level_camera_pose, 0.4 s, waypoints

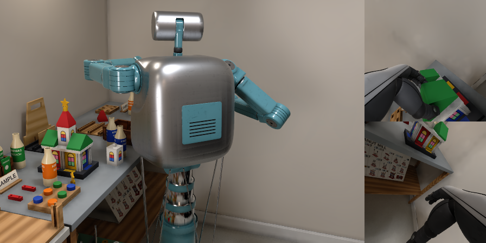R 204 664 1819, 4 100 -8, -49 9 87, 96, tips 15 -12 123, 21 106 124, 4 106 125. L -153 486 1950, 5 99 10, -29 11 -95, 53, tips 16 -10 124, 22 -78 125, 5 -78 125. Base. Camera 664, 1 31 95, 100 -4 0
R551666705504600492451509587096t500500500i500500500m500500500 L462621738505599510471511405053t500500500i500500500m500500500 B500500500

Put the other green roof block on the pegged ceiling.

L462622738504599510471511405039t500483498i500510499m500506499
